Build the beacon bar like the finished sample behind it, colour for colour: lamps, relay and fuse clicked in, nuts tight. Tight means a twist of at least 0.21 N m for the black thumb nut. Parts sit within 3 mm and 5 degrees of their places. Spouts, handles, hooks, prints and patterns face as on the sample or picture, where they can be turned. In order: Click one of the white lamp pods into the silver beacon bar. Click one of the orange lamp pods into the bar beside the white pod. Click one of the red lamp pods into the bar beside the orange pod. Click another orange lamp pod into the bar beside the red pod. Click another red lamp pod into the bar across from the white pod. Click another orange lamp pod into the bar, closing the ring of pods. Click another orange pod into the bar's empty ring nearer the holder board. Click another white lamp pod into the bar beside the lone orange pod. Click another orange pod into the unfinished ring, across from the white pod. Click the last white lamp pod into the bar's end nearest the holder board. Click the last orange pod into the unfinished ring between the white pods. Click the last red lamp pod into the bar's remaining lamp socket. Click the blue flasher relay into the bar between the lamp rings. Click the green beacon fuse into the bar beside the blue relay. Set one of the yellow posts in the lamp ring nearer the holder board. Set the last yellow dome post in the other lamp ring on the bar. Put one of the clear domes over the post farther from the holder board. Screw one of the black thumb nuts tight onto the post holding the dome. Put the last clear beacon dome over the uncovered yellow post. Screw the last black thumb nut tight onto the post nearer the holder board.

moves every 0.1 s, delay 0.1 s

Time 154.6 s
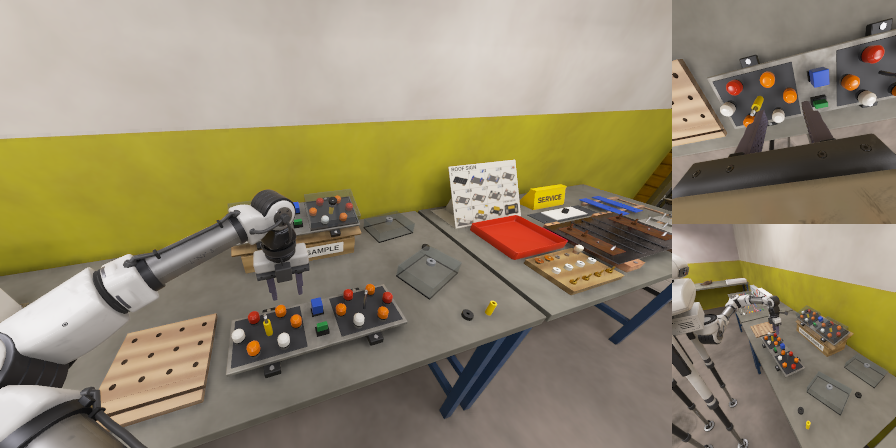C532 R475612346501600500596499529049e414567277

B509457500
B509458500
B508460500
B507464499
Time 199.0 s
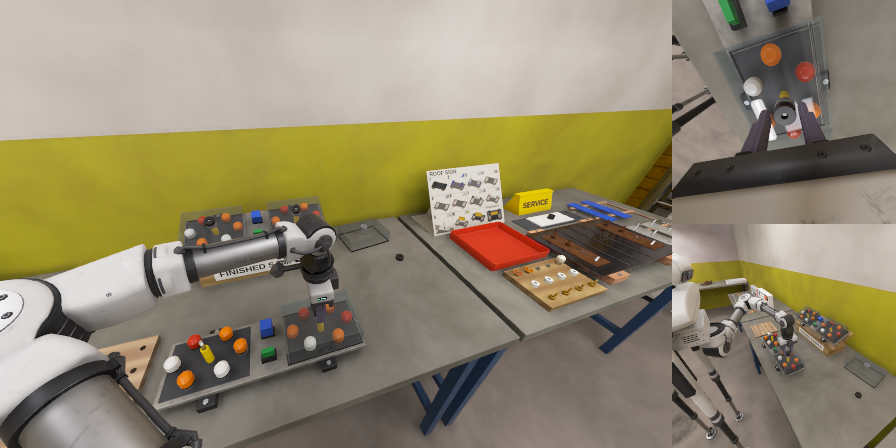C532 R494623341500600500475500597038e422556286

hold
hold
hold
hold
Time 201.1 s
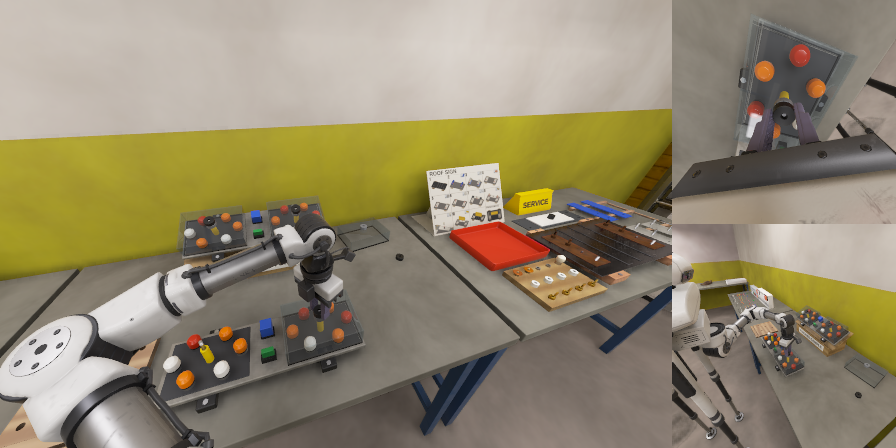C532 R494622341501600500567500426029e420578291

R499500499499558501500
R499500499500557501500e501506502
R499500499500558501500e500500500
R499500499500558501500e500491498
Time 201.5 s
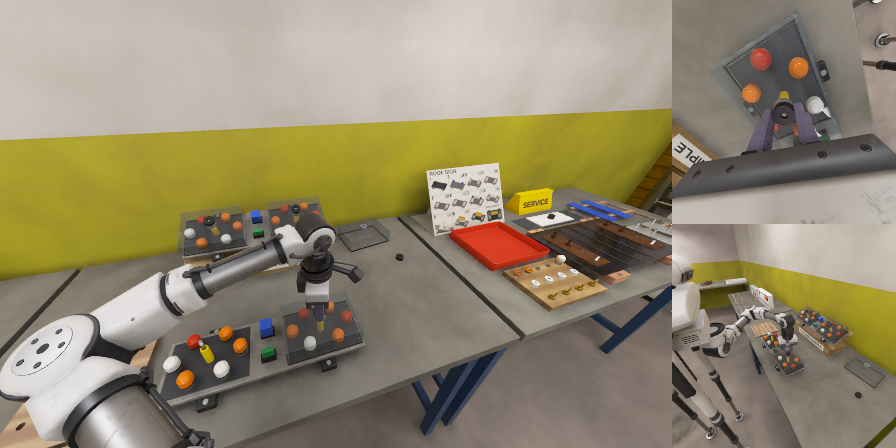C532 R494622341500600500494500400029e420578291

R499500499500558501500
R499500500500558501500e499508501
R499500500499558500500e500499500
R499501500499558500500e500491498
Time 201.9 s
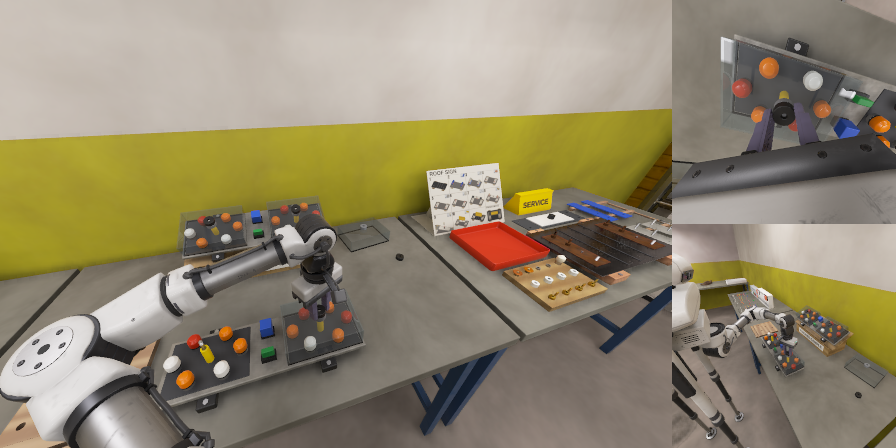C532 R494623341500600500423500436029e420578291

R499501500500557501500
R499501500500557501500e500508502
R499501500499558501500
R500501500499558501500e500511503
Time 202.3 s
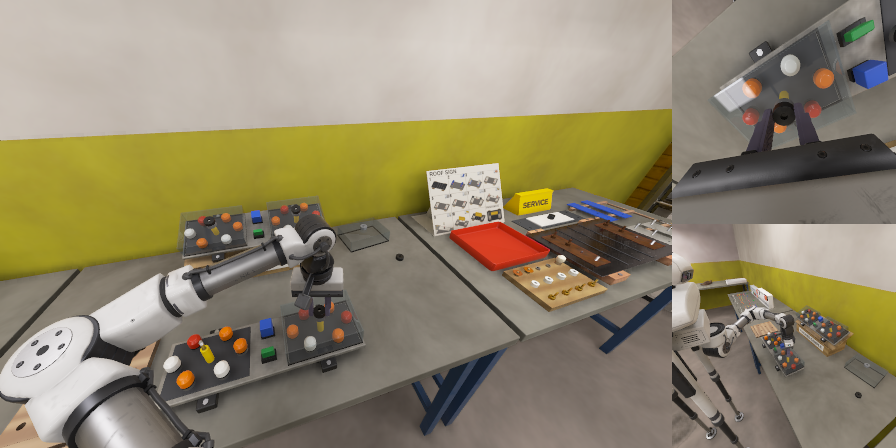C532 R494623341500600500400500510029e420579291

R500501500499550501500
R500501500500529500500
hold
R500501500500501500500
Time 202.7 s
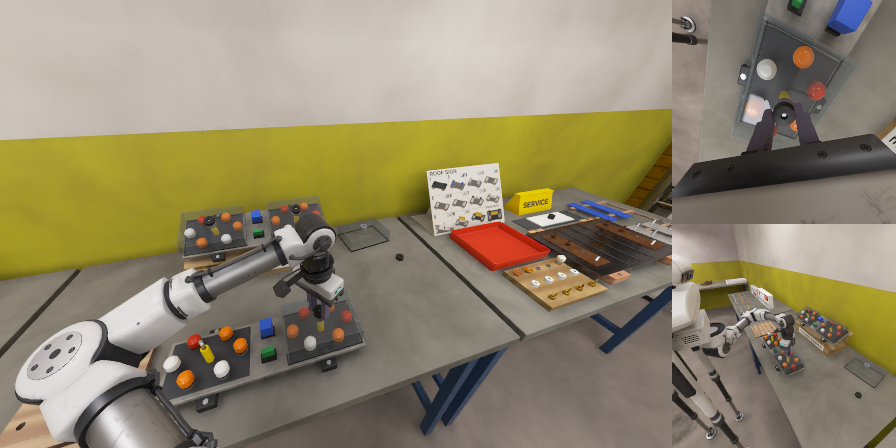C532 R494622341500600500421500561029e420582292

hold
R500501500500500500510
hold
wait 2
R500500500500498500500
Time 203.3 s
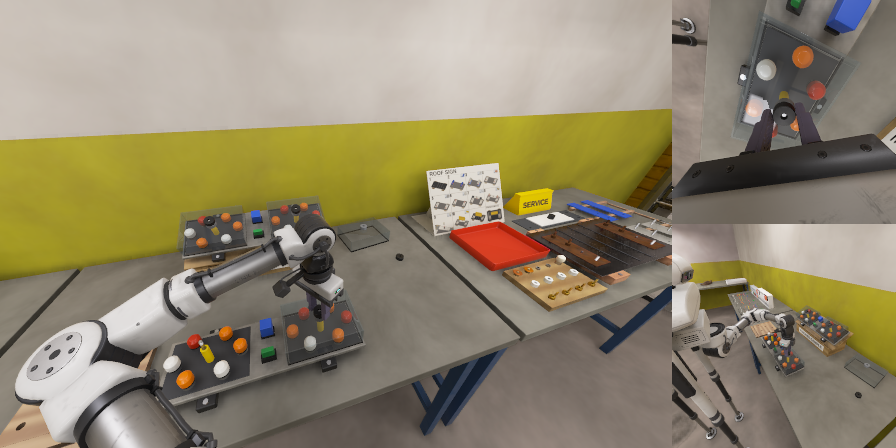C532 R494623341500600500421500561038e420583292

R500499500500482500500e499492498
R500499500500461500500
R500500500500446500500e500488498
R501500500500443500500
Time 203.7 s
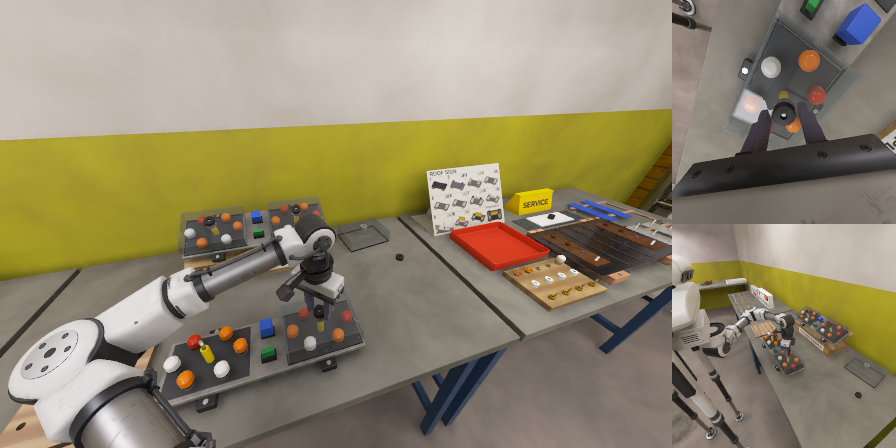C532 R494623341500600500408500540039e420581291

R500500500500442500500e500485497
R500500500500442500500
R500500500501442500500e500484496
R500500500501443500500
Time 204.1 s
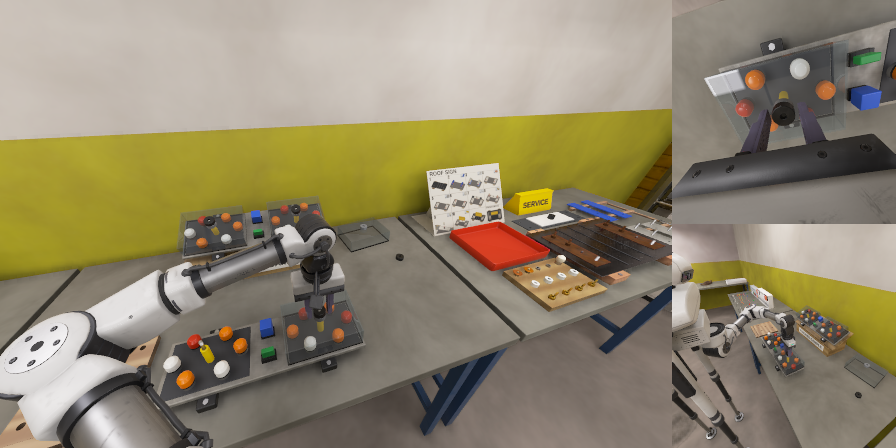C532 R494623341500600500408500462039e420575290

R500499500500443500500e500485496
R500500500500442500500e501483496
R500500500500442500500
R500500500500442500500e502483496
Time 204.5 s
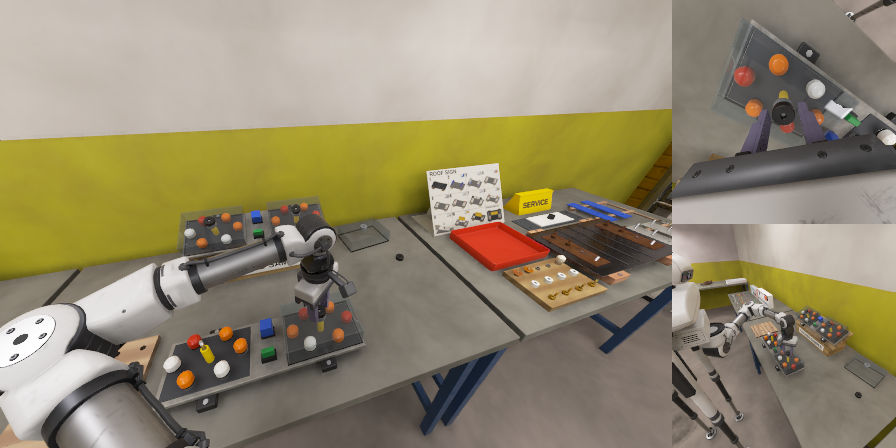C532 R494623341500600500463500407039e420569289

R500499500500443500500
R500499500501443500500e503480495
R500500500501442500500
R500500500500442500500e504479495
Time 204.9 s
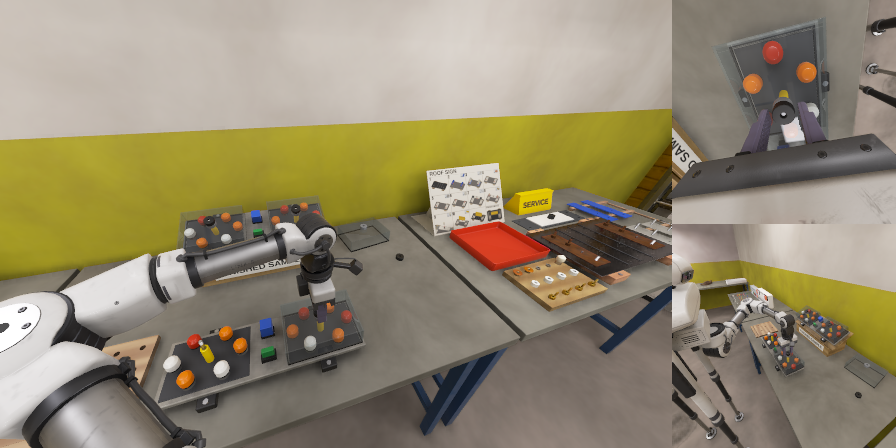C532 R494622341500600500541500409039e421562287

R500500500500442500500e502488497
R500500500500442500500e499499499
R500500500501443500500
R500500500501443500500e500501500
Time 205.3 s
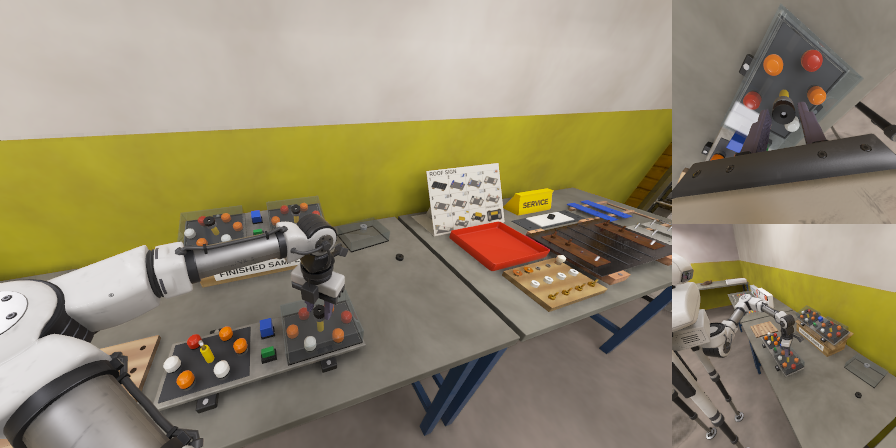C532 R494623341500600500594500466039e422558286

R500500500500442500500
R500500500500442499500e501497499
R500500501500442500500e498502500
R500500500501443500500
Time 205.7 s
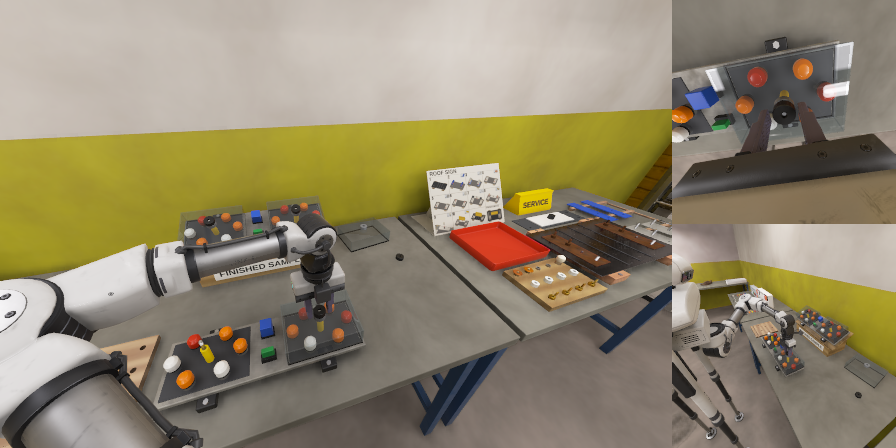C532 R494622341500600500590500544039e423556286

R500500500501443500500e499505501
R500499500500442500500e499502500
R500499500500442499500
R500500500500444500500
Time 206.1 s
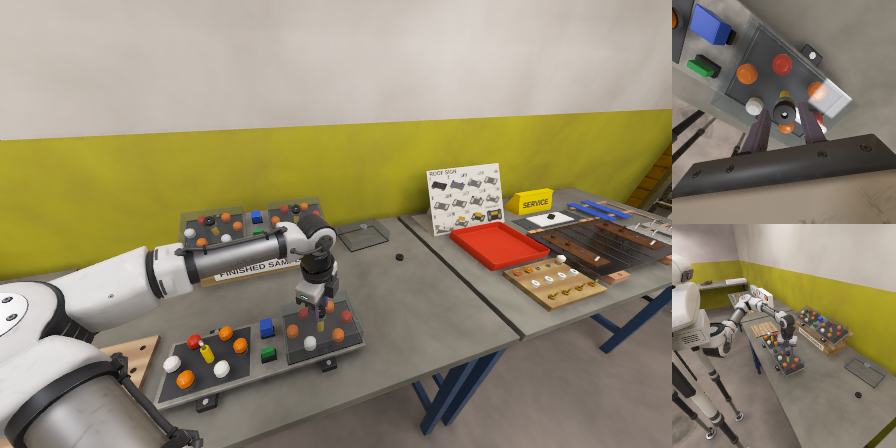C532 R494622341500600500531500595039e422558287

R500500499500460500500
R500500500
R500500500500496500500
R500500500500500500486
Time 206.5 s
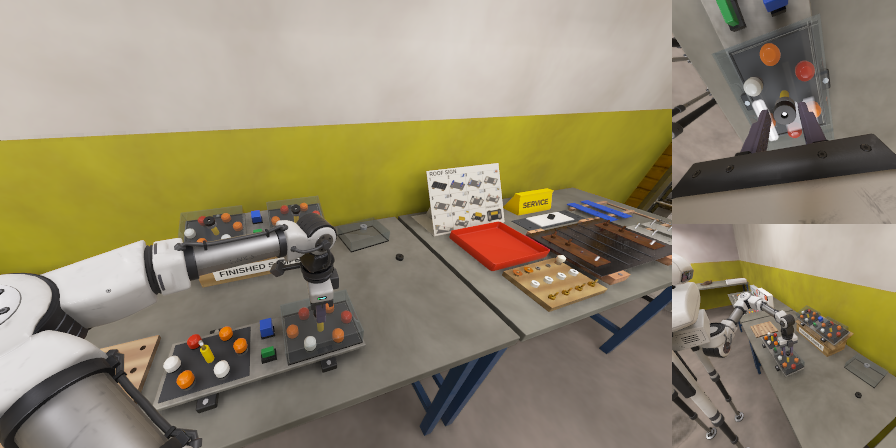C532 R494622341500600499476501597039e423554286

R500500500
hold
hold
hold
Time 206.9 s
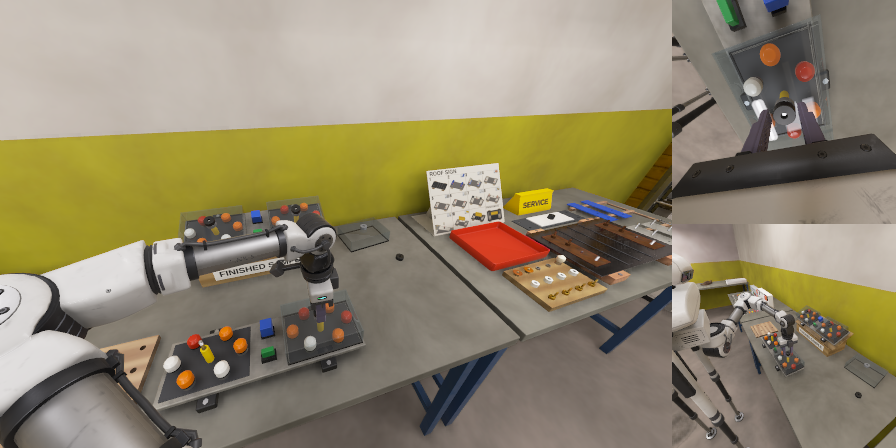C532 R494622341500600499476501597031e423554286

hold
R500500500500502500500
R500500500500518500494e499503501
R500500500500539500500
R500500500500553500500
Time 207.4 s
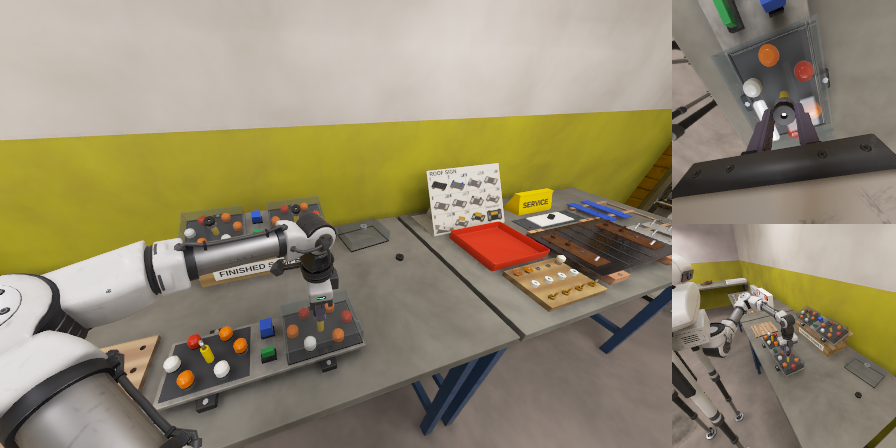C532 R494622341500600499484501599029e423555286

R500500499500557500500e495521504
R500500499500558500500
R500500499500558500500e498517504
R500500499499558500500
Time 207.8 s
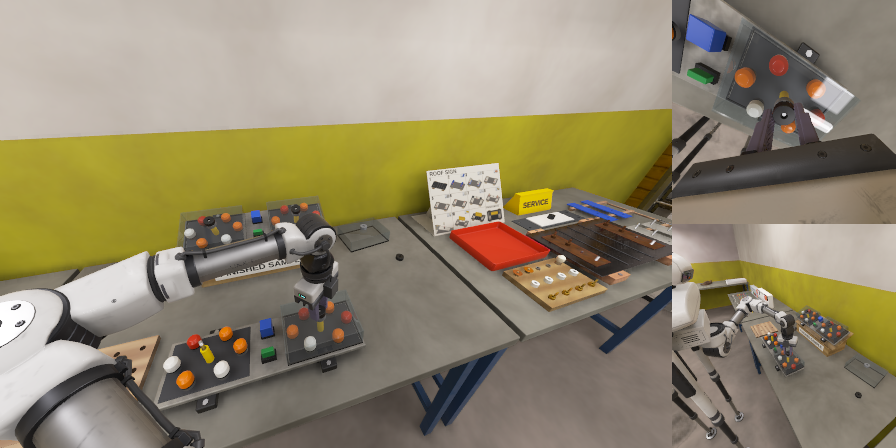C532 R494622341500600500557500582029e421563287

R500500499499558500500e498516504
R500500499499558500500
R500500499500558501500e499515504
R500500499500558501500
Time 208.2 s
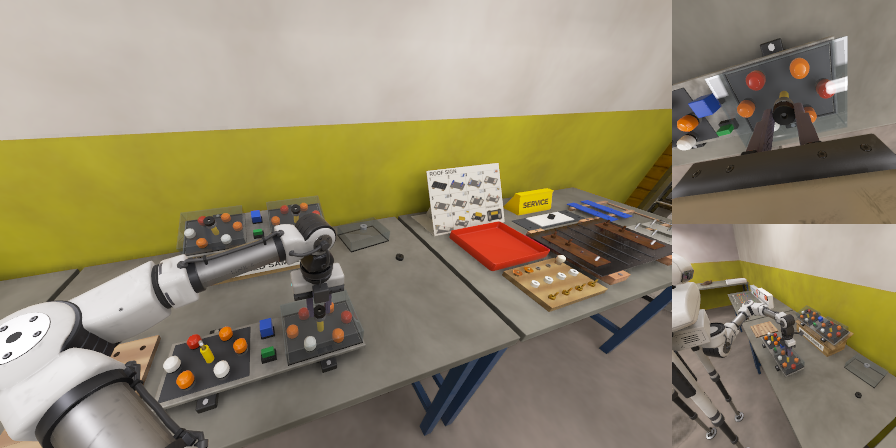C532 R494622341500600500599500516029e420570289

R500500499499558501500e499514504
R500500499499558501500
R499500499499558501500e500511503
R499500499500558500500
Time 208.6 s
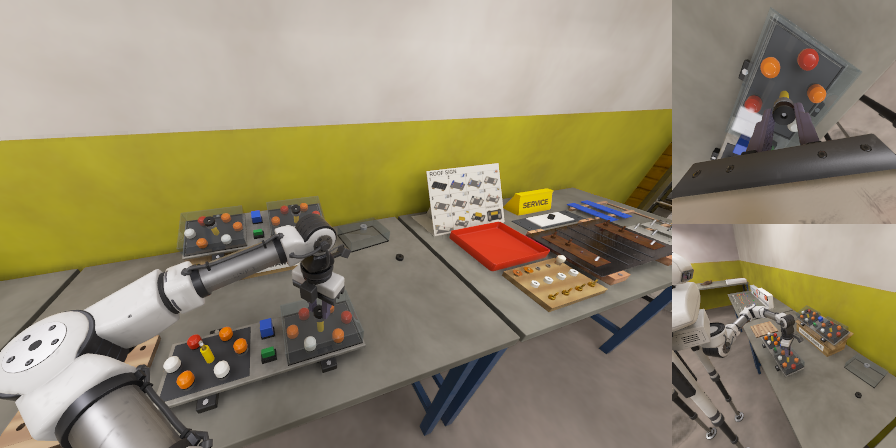C532 R494623341500600500580500440029e420576291

R499500499500558500500e501496499
R499500499500558501500e500490498
R499501499500557501500
R499501499500557501500e500510502
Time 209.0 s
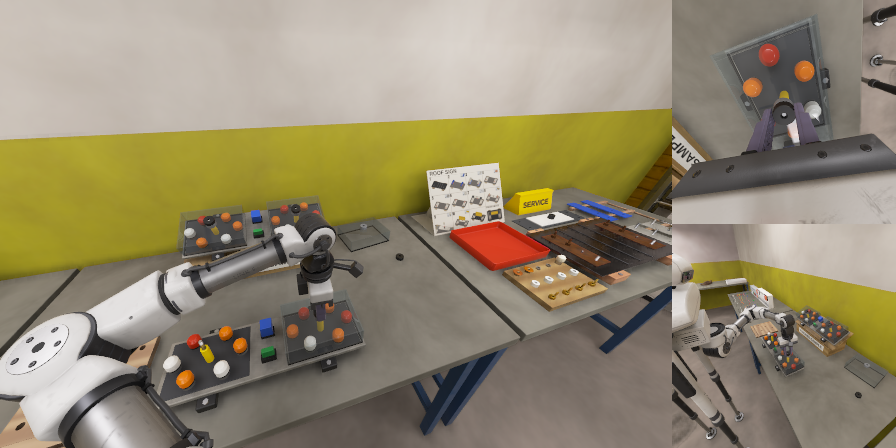C532 R494622341500600500512500401029e420576291

R499501499499558500500e500497499
R499501499499558500500e500492498
R499501500499558501500
R499501500500558501500e500508502
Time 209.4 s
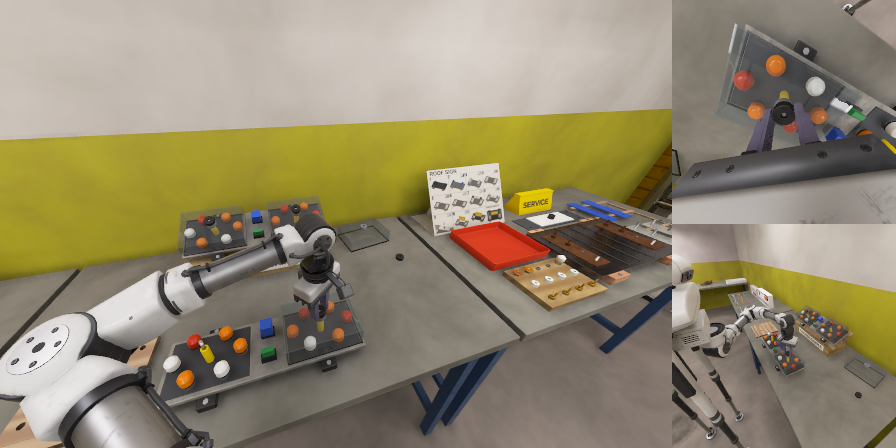C532 R494622341501600500437500422029e420577291

R499501500500558501500e500495499
R499501500500558500500e501490498
R499501500499558500500
R500501500499558501500e501509504
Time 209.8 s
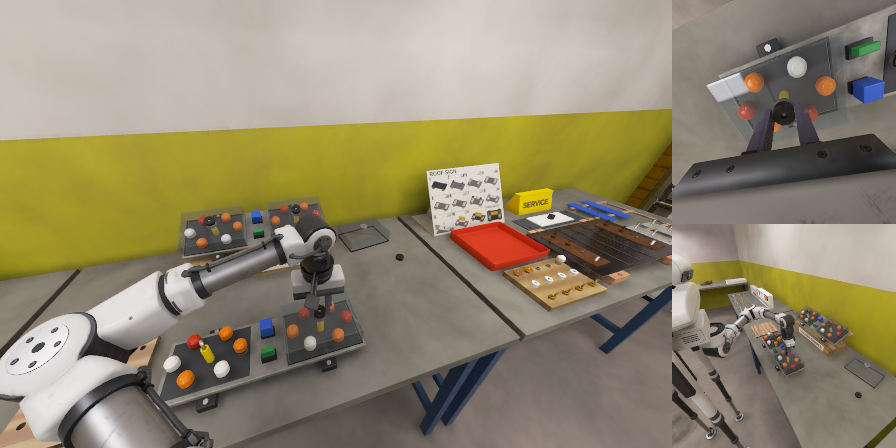C532 R494622341500600500400500491029e420576291

R500500500500484500500
hold
hold
hold
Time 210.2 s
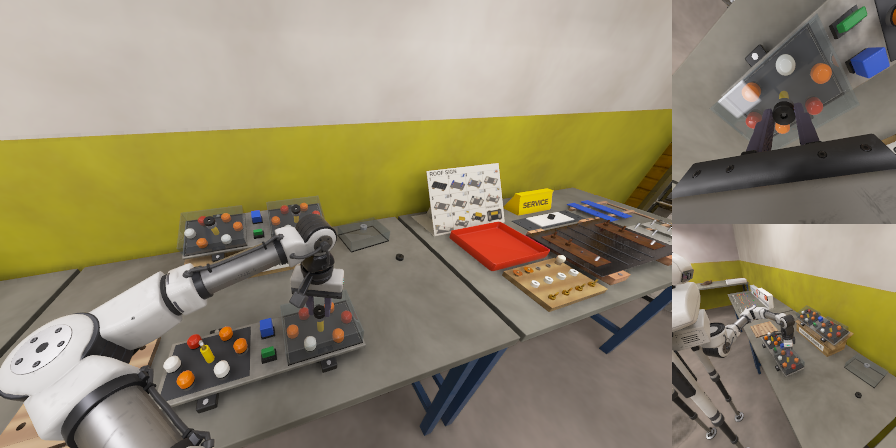C532 R494623341500600500400500503029e420577291

hold
R500500500500509500490
R500500500500517499500e499503499
R500500500500521499500
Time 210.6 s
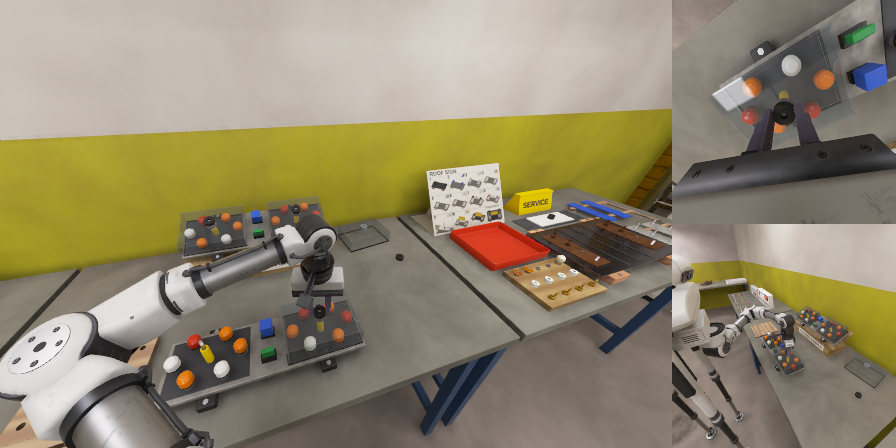C532 R494623341500600500400500500029e420577291

R500500500500520500500
R500500500500514500500
hold
hold
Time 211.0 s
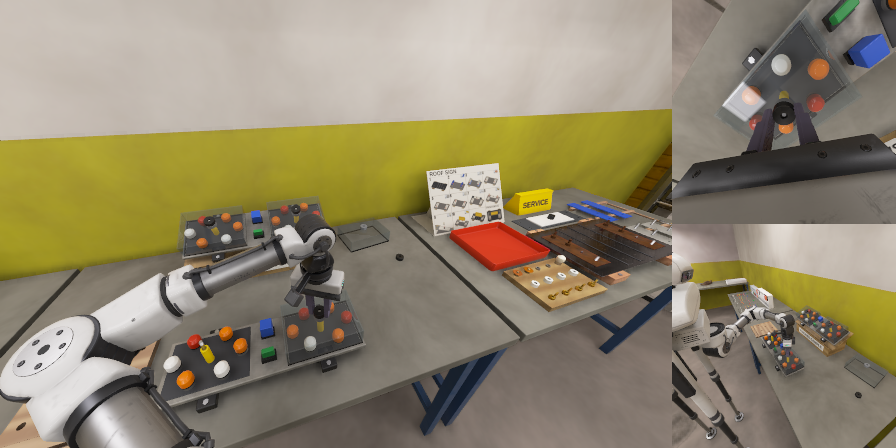C532 R494623341500600500403500524029e420579291

hold
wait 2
R500500500500503500500
R500500500500506500500
R500500500500508500500
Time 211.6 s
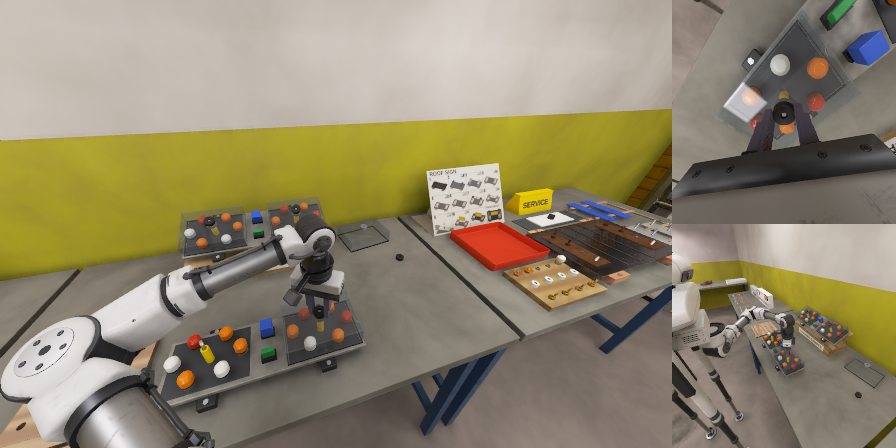C532 R494623341500600500404501527029e420579291

R500500500500509500500
hold
hold
hold
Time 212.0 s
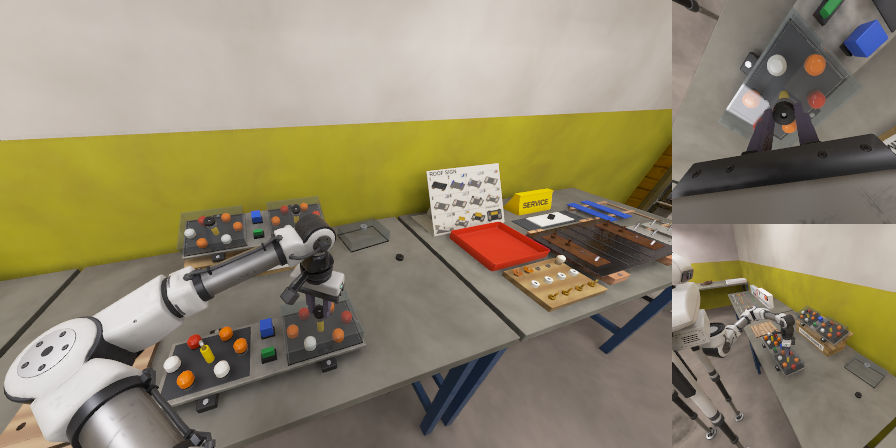C532 R494623341500600500406501535028e420580291

R500500500500501500518
hold
hold
hold
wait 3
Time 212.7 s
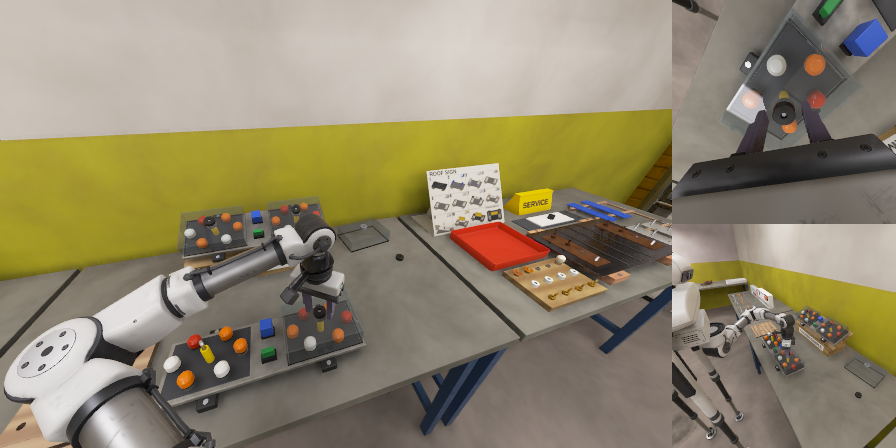C532 R494623341500600500406501535046e420580291

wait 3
R500495500500500500516
R500488500e501491500
R500480500e501484499
R500476500e501477497
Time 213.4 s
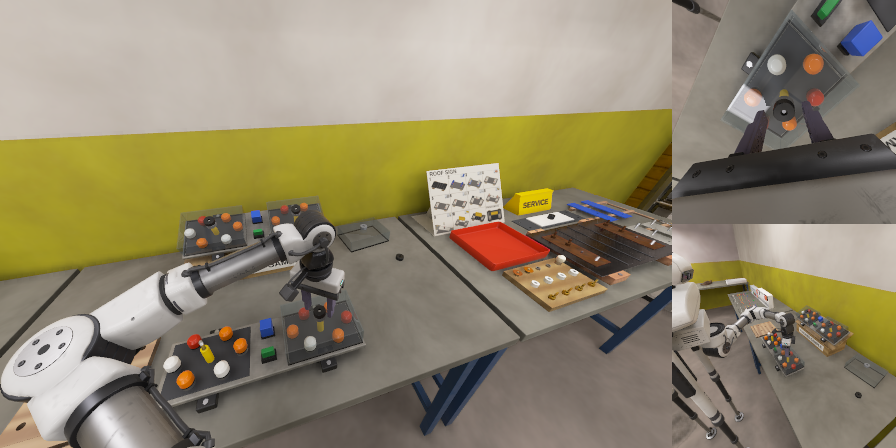C532 R494620341500600500407500535056e420578291

R500478500501501500500e502473495
R500484500e502477495
R500491500500500500500
hold
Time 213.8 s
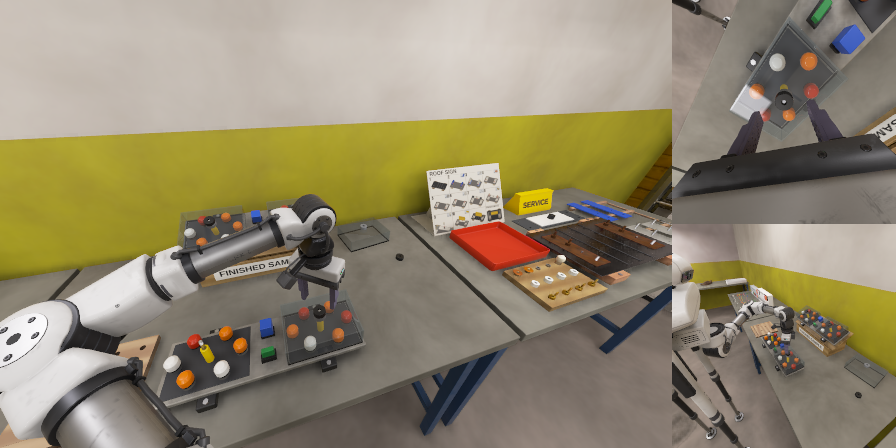C532 R494612341500600501407500536062e421569290

hold
hold
B500499500
B501496500
B501492500
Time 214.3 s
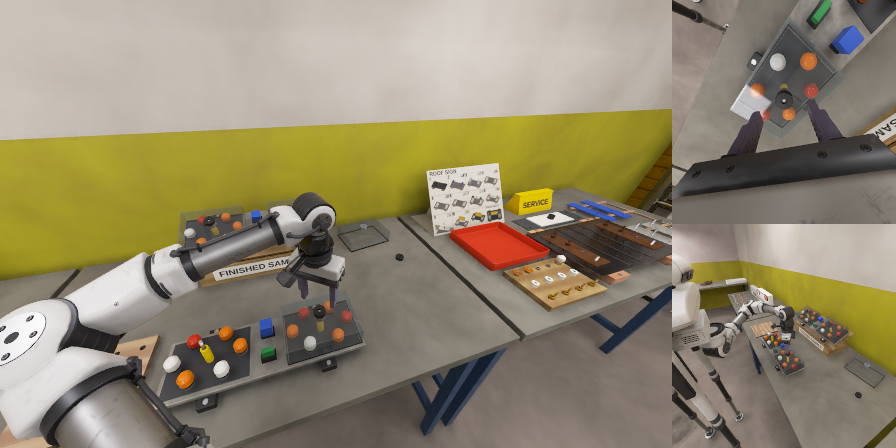C532 R494611341500600500407500536062e421568290

B502487500
B503482500
B504477500
B505473500
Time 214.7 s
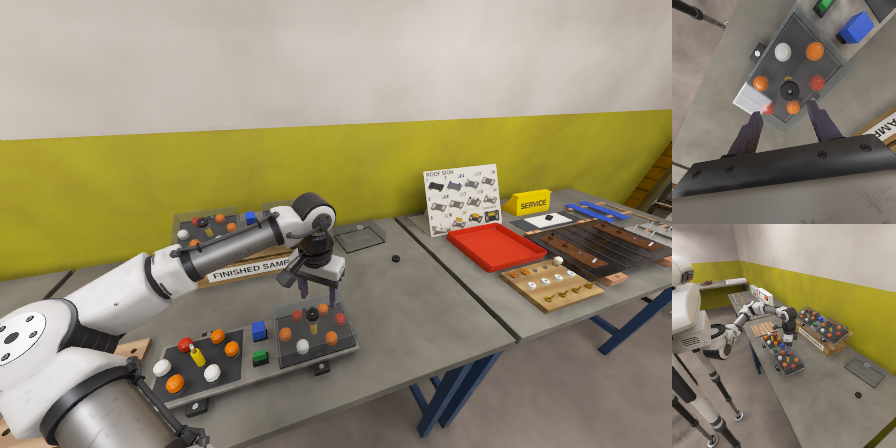C532 R494611341501600500407500536062e420568289

B505470500
B506467501
B507464501
B507460500
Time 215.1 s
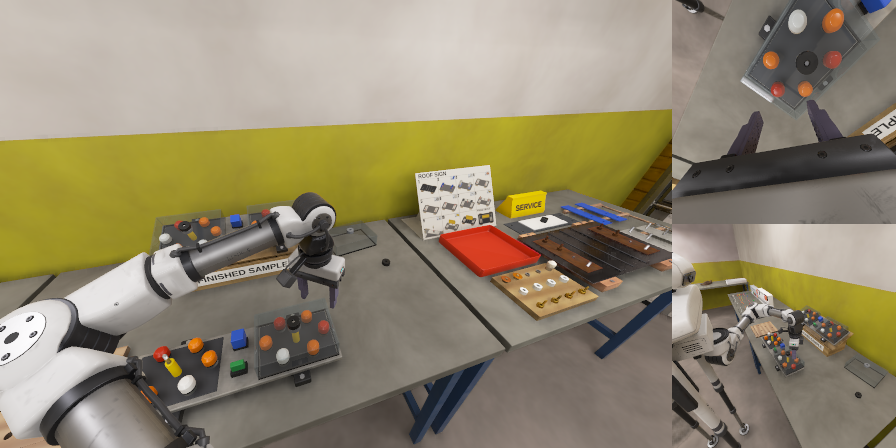C532 R494611341500600500407500536062e419568289

B507458500
B507456500
B508455501
B508453500
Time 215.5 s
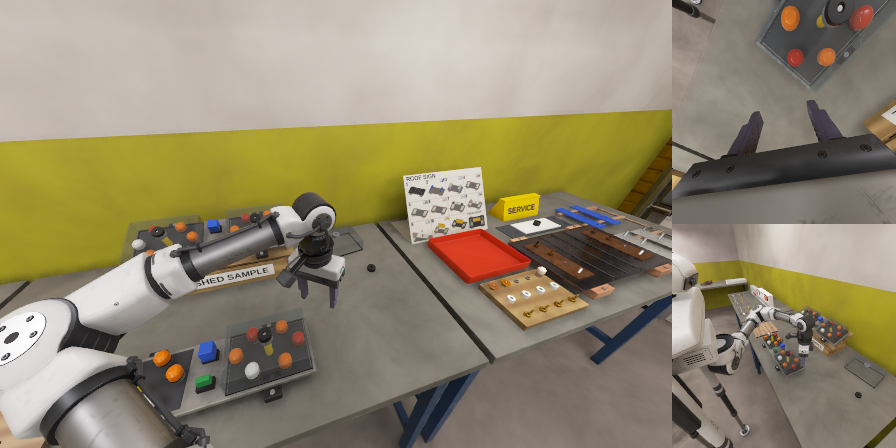C532 R494611341500600500407500536062e419568289

B509453500
B509453500
B508453501
B508453501
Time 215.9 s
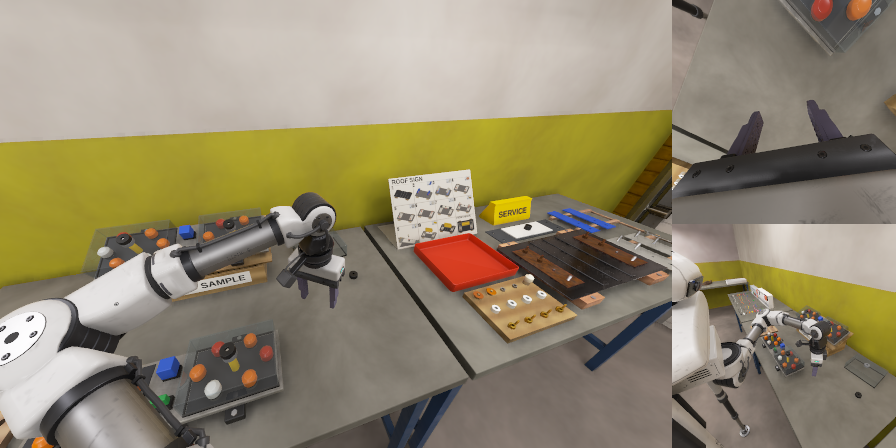C532 R494611341500600500407500536062e419568289

B508455500
B508457500
B507459500
B506462500
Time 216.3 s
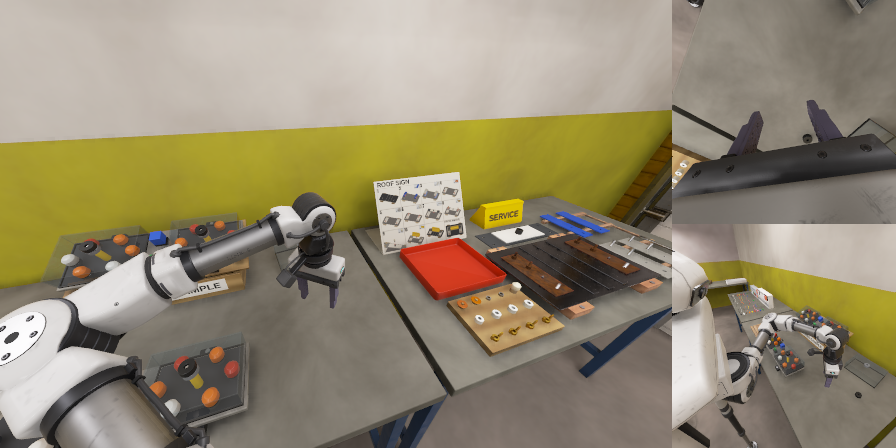C532 R494611341500600500407500536062e419568289

B506465500
B506468500
B505471500
B504475500
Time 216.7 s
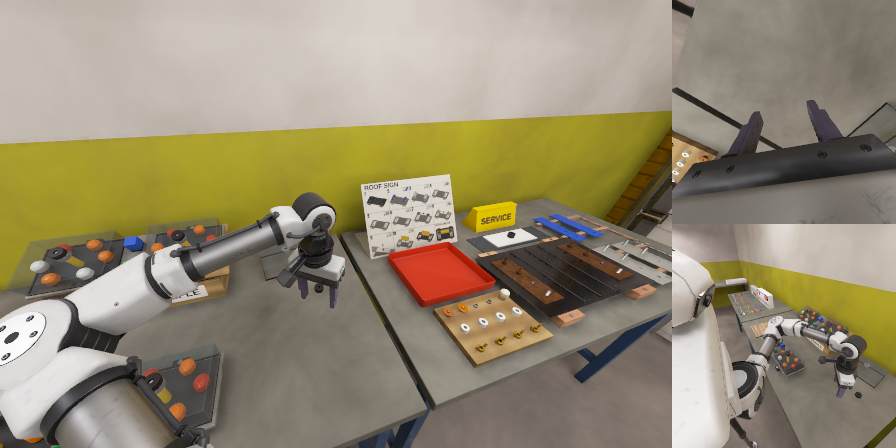C532 R494611341500600500407500536062e420568289

B503480500
B503485501
B502489500
B501493500
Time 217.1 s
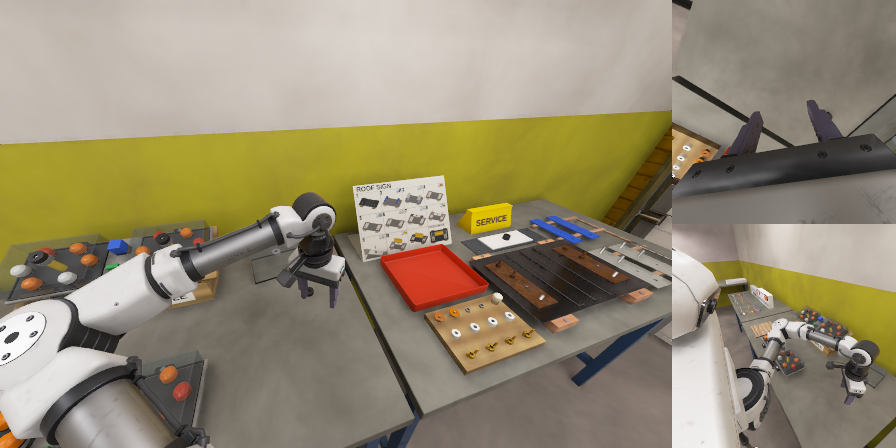C532 R494611341500600500407500536062e420568289

hold
hold
hold
R500500500
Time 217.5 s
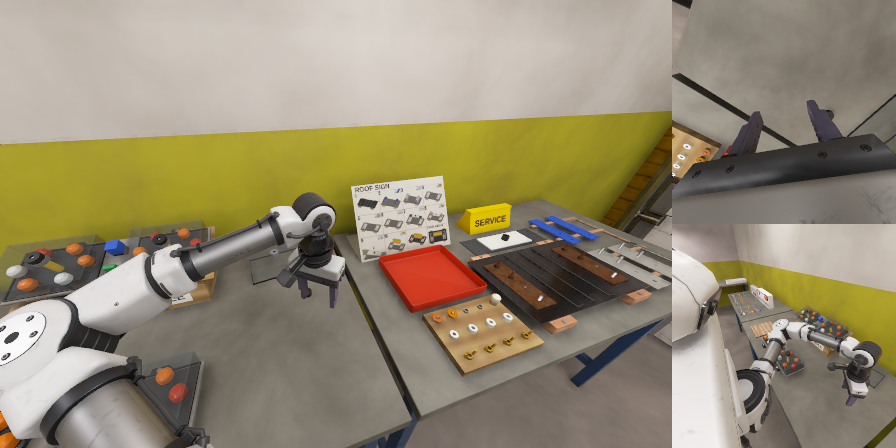C532 R494611341500600500407500536062e421568290

hold
hold
hold
R498501503500496500486
R495501507500492500500
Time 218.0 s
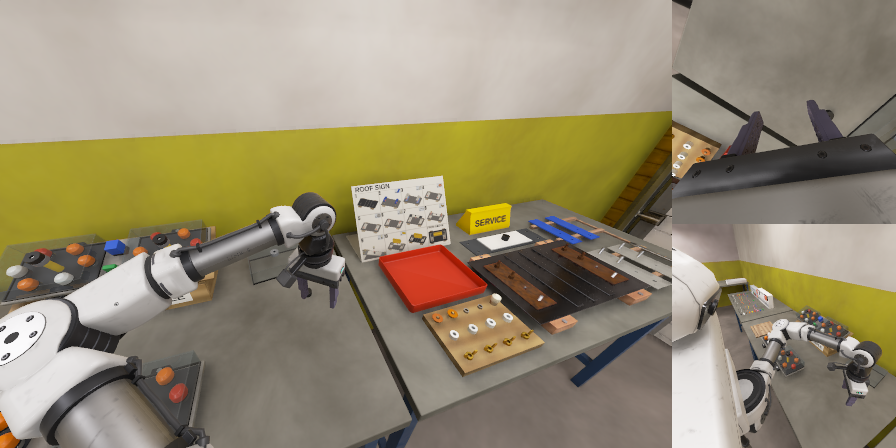C532 R494611341500600500407500536062e421568290

R491502513500486500500
R488502518500483500500
R485503523500481500500e501497501
R483504526500481500500e502496502
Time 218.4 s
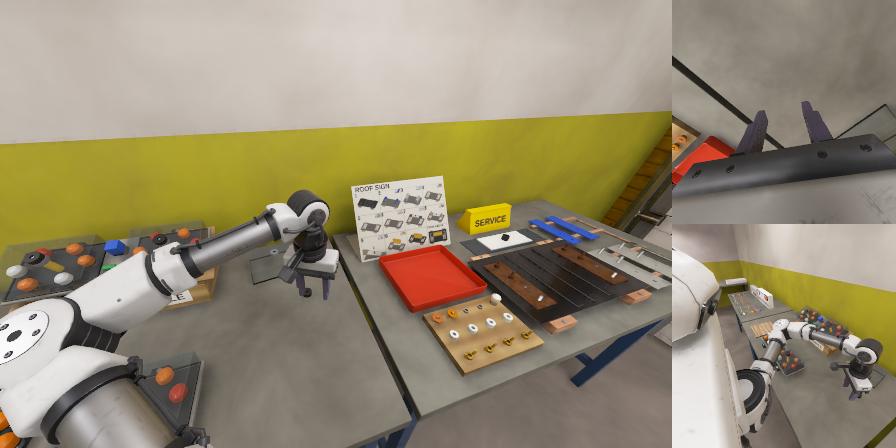C532 R490612347500600500401500517048e421568290

R481504528501481500500e503496503
R480504529501481500500
R480504529500481500500
R481504529500481501500
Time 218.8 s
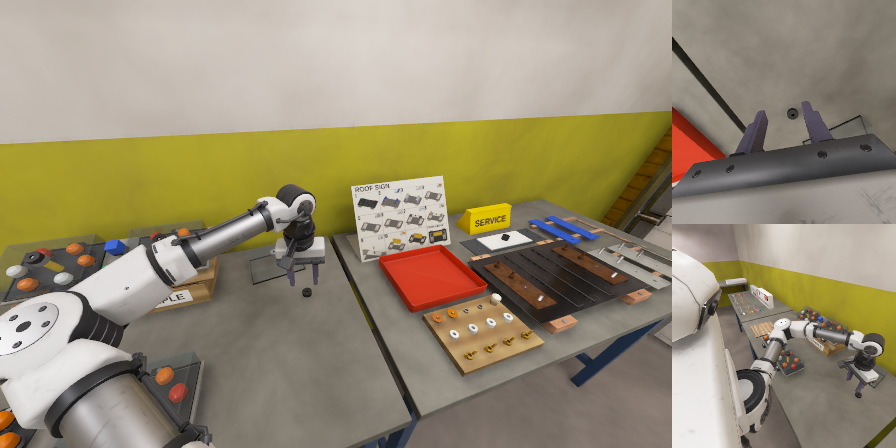C532 R483614358501600500401501490048e422567291

R481504529500481501500e506498509
R481504529501481500500e506498509
R480504529501481500500e506499509
R480504529501481500500e507501511
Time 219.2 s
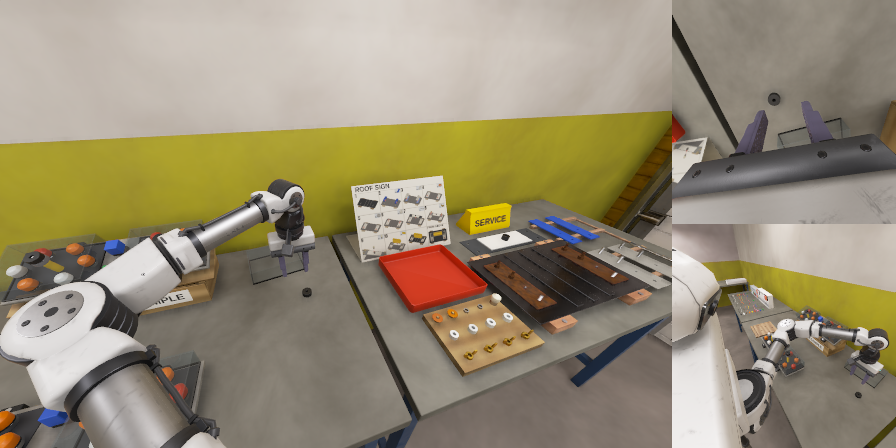C532 R475615370500600500407500464048e424567295

R480504529500482501500e508501512
R481504528500482500500e509501513
R481504528500481500500
R480504529501481500500
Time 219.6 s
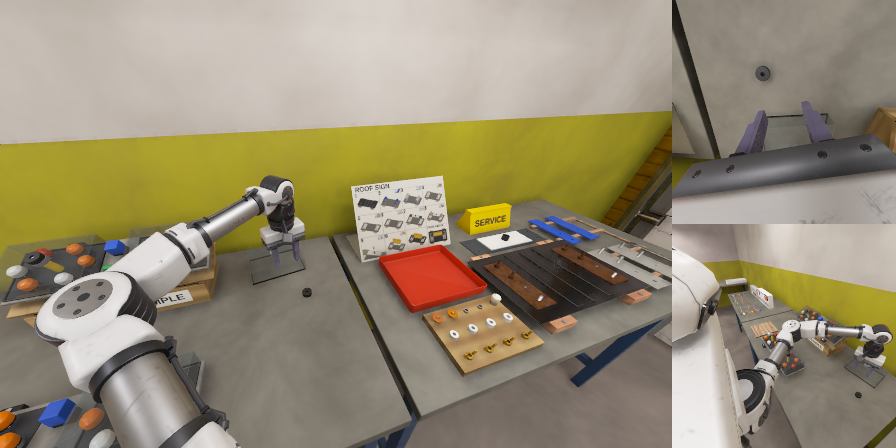C532 R467617381500600500419500441048e427567300

R481504529501481501500
R481505529500481501500
R481506529500481500500e516501519
R480506529501481500500
